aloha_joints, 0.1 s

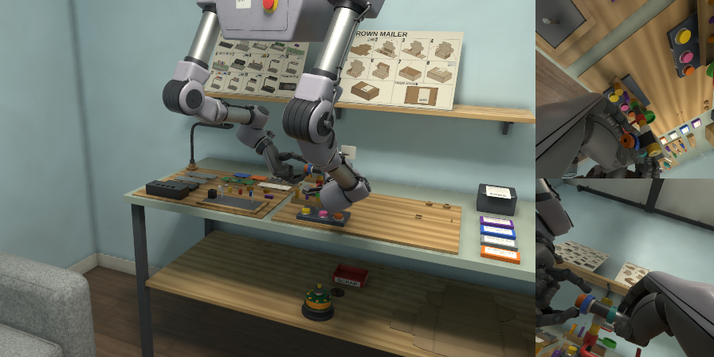R joints -32 -4 84 136 -58 -138, 251 -9 961, 67 60 -44, 45 13 88, 13, tips 15 33 124, 22 61 125, 5 60 125, -12 43 56, -28 41 51. L joints -34 1 112 58 -70 97, 231 78 959, 35 -94 3, 9 7 99, 28, tips 15 -25 125, 22 -68 125, 5 -68 125, -11 -40 66, -27 -38 59. Torso joints 761. Base. Camera -907 -814 1377, 70 65 -30, 68 -73 2
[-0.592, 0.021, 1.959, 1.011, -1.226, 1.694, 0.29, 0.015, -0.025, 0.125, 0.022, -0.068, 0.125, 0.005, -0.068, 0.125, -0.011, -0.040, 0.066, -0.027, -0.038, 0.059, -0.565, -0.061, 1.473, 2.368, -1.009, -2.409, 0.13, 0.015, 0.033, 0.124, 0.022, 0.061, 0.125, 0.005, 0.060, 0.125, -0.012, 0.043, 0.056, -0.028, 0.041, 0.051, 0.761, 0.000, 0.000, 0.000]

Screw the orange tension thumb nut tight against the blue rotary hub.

[-0.464, 0.090, 1.868, 1.151, -1.501, 2.115, 0.29, 0.015, -0.025, 0.125, 0.023, -0.068, 0.125, 0.005, -0.068, 0.125, -0.012, -0.040, 0.065, -0.027, -0.038, 0.059, -0.564, -0.061, 1.472, 2.368, -1.009, -2.409, 0.00, 0.016, 0.044, 0.121, 0.021, 0.056, 0.124, 0.005, 0.053, 0.122, -0.012, 0.043, 0.055, -0.028, 0.041, 0.051, 0.761, 0.000, 0.000, 0.000]
